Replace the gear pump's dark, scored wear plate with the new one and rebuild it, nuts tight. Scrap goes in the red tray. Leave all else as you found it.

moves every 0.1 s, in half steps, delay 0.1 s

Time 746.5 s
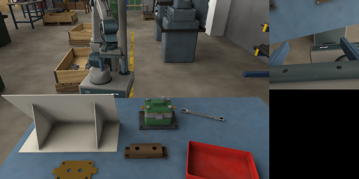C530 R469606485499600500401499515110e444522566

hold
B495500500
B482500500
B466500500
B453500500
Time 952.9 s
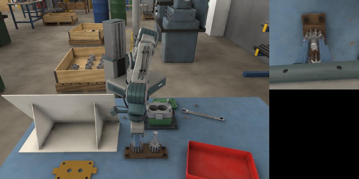C530 R499643392499600500499500600032e514561476

hold
hold
hold
R500476500
R502450504
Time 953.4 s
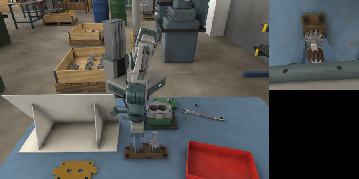C530 R499641392499600500499500600032e514560477

R511434518
R523436537500500500540
R538444559500500500540
R549452577500500500540
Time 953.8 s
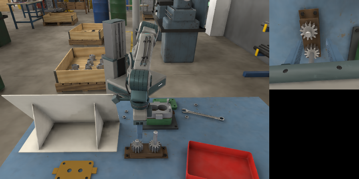C530 R504628399499600499499501600072e516551485

R557462589501500499536
R559468593
R559476593
R560484595501500501500
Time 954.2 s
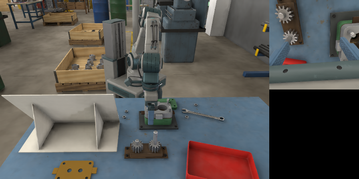C530 R516622418499600499499501600108e520538503

R560492595
R559498593
R557510589
R552522579
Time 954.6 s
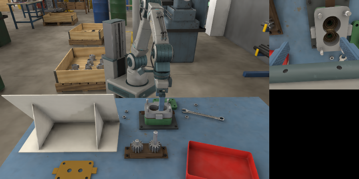C530 R530622439499600499499501600108e521530518

R535534553
R517538529
R505528510
hold
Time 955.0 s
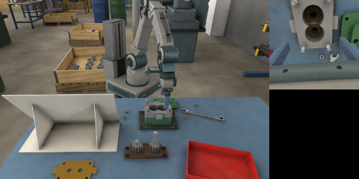C530 R534628444499600499499501600108e522529522

R500500500
hold
R500504500
R500520500
R500540500
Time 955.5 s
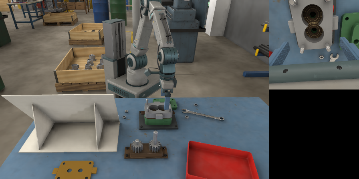C530 R534629444499600499499501600108e522529521

R500552500
R500554500
R500544500
R500530500
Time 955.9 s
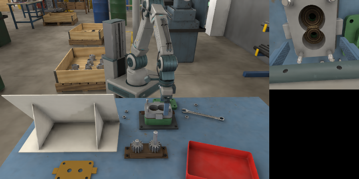C530 R534639444499600500499500600108e525531516

R500514500
hold
hold
R500500500500500500460
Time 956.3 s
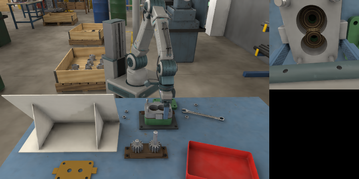C530 R534642444499600500499500600108e525532515

R500500500500500500460
R500500500500500500460
R500500500500500500490
R500500500500500500490
R500500500500500500490
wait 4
R500476500
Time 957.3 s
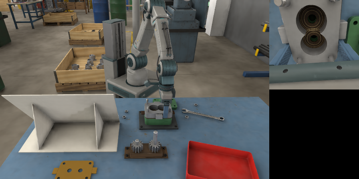C530 R534642444499600500499500600092e525532515

R500450500
R500430500
R500426500500500500500
R501424499
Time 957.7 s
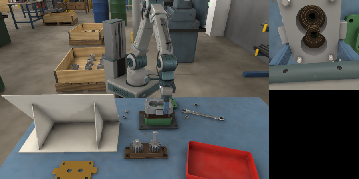C530 R534633444499600500499500600092e522529521

R506426497
R529438486
R554456473
R582478460
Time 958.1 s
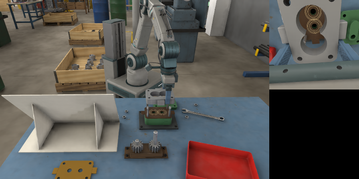C530 R539618441500600500499500600092e523529522

R594496453e544532451
R599512450
R598522451
R597534453
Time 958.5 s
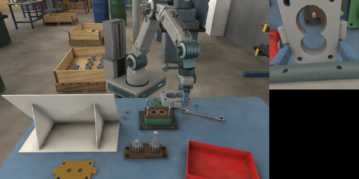C530 R557620432499600500499500600092e533537511

R593544454
R586558456
R577568462
R562582470
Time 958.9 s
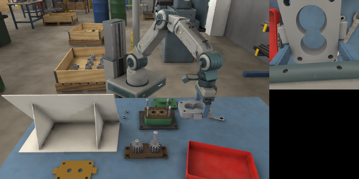C530 R578632422499600500499500600092e545550500

R546592476
R523588486
R507574495
R497550500
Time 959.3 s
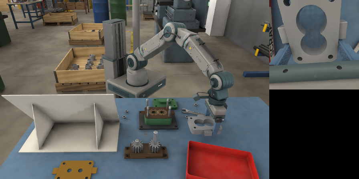C530 R584651418500600500499500600092e551560494

R497532500
R497514500
hold
hold
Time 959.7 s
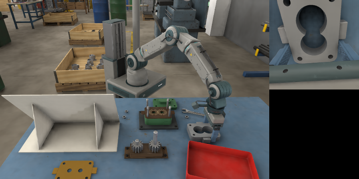C530 R584656418499600500499500600092e552561493

R500502500500500500516
hold
hold
hold
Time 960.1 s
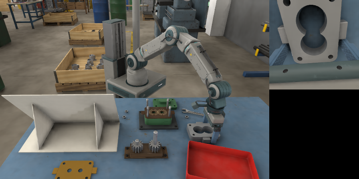C530 R584656418500600500499500600108e552561493

hold
hold
R500474500
R499448501
R489432506
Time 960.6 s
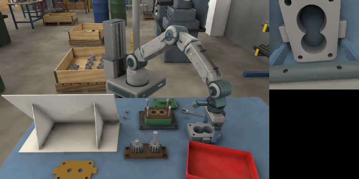C530 R584651418500600499499500600108e551560494

R476434511
R452436521
R428440532
R413448540
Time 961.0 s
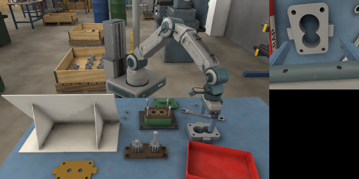C530 R572636424500600499499501600108e545549500

R407456540
R406464542
R405468543
R405472543
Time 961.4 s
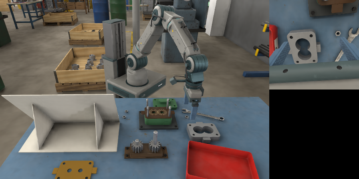C530 R555630432500600499499501600108e533537510

R402474543
R402480543
R406488542
R424500534
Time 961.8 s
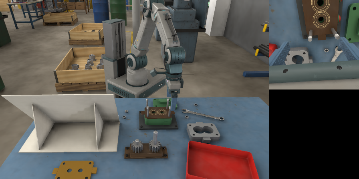C530 R535625441500600499499501600108e522530520

R447510523
R474510511
hold
hold
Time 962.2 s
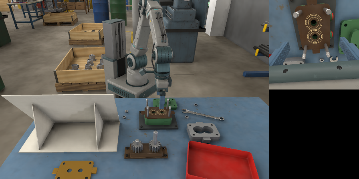C530 R528627444500600500499500600108e519528522

hold
R500500500
R500502500
R497518500
R493536502
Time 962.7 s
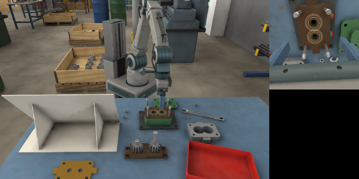C530 R528627444499600500499500600108e520528522

R490548502
R490554502
R494552500
R497548500
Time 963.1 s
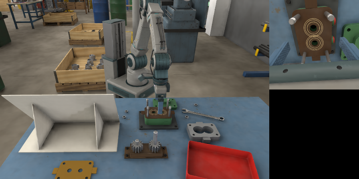C530 R527638444499600500499500600108e522531517

R499536499
R500526500e501506484
R500512500e497502492
hold
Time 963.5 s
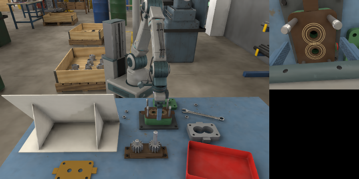C530 R527645444499600500499500600108e522532514

hold
R500500500500500500460
R500500500500500500460
R500500500500500500460
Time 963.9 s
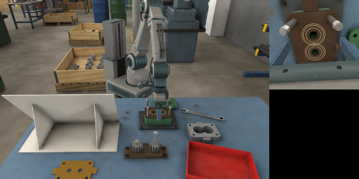C530 R526645444499600500499500600091e522532514

R500500500500500500490
R500500500500500500490
R500500500499500501490
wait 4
R500482500
R500464500500500500500
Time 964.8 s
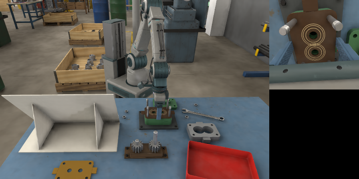C530 R526643444499600500499500600092e522532515

R500448500
R500444500
R501440499
R503442500
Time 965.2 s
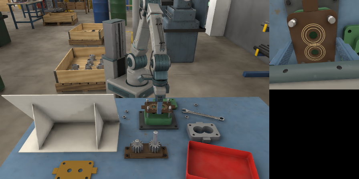C530 R526631444499600500499500600092e520529520

R501448501
R501458501
R500474500
hold
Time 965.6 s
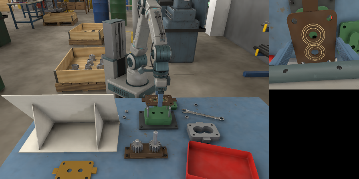C530 R527624444499600500499500600092e518527523

hold
hold
hold
R500492500e497492500
R500480500e497482500
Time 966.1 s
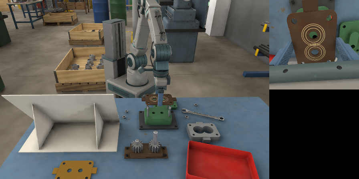C530 R527624444499600500499500600092e518527523

R500466500e499468501
R501456501e500460503
R500446500e499456504
R500444500e497456506
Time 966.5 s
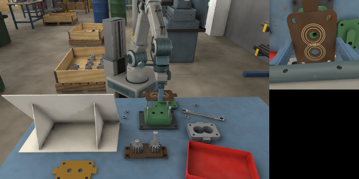C530 R527616444499600500499500600092e518520524

R500450500e497456503
R500454500e499456501
R499454501e500456500
R499454501e499456501
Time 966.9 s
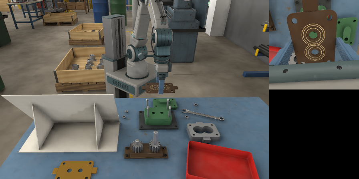C530 R527606444499600500499500600092e517510524

R500456500e500456500
R500456500e500456500
R500456500e500456500
R501452501e499456501
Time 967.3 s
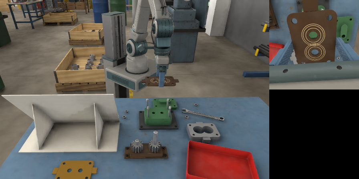C530 R527597444499600500499500600092e517501524

R500454500e500456500
R500454500e500456503
R499456501e500458500
R500456500e499458501
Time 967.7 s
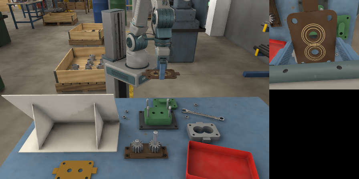C530 R527588444499600500499500600092e517492524

R500460500e500458500
R500468500e503458497
R500478500e503470497
hold
